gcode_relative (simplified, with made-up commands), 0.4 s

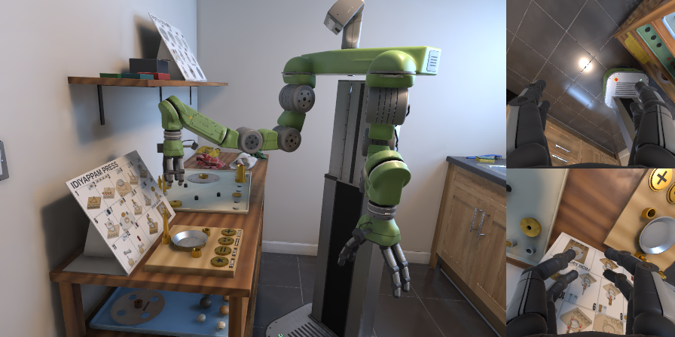R 575 -289 1033, 1 -1 -100, 18 98 0, 42, tips 19 -29 147, 18 29 146, -18 29 146, -18 -28 147. L 356 392 953, 0 0 -100, 0 -100 0, 126, tips 18 74 147, 18 -74 147, -18 -74 147, -18 74 147. Base. Camera 979 749 1378, -57 -78 -26, -81 58 4

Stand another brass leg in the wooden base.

T1 G91 G1 X-31.5 Y-91.5 Z-9.4 A0.0 B0.0 C0.0 S42.0
